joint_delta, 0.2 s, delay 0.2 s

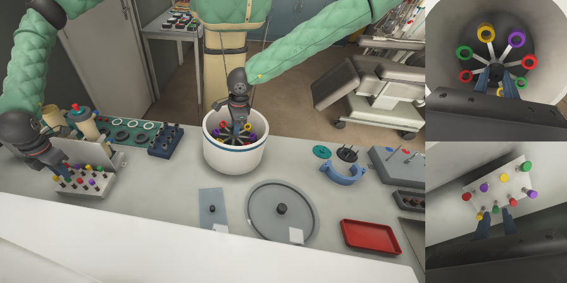R joints 35 66 -52 82 -108 74 -144, 718 -661 880, 0 1 -100, 40 92 1, 26. L joints 93 12 -131 110 76 -51 -165, 574 -55 903, 0 1 -100, -100 -6 0, 28. Torso joints 883. Base. Camera 1141 -199 1429, -69 7 -72, 9 100 1

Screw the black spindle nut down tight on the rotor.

L501499499501501501488513 B500500500
